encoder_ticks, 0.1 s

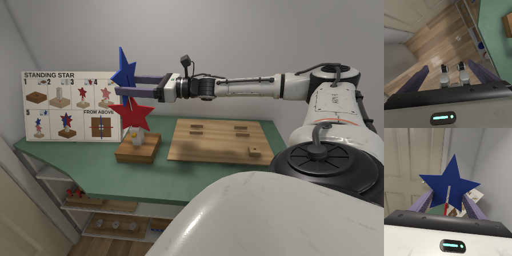R joints 65 98 -76 104 33 20 -124, 562 -432 286, 92 40 1, 40 -92 0, 88. L joints 120 12 -88 77 117 -104 68, 440 25 302, 0 0 -100, 0 -100 0, 128. Torso joints 343. Base. Head -60 35. Camera 114 -76 489, 41 -71 -57, -86 -50 0
2792,3161,1183,3235,2427,2278,632,88,3408,2186,1047,2920,3377,865,2827,128,343,0,0,2048,1367,2446

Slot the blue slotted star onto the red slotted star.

2797,3158,1180,3242,2434,2261,618,79,3408,2186,1047,2920,3377,865,2827,128,343,0,0,2048,1368,2447
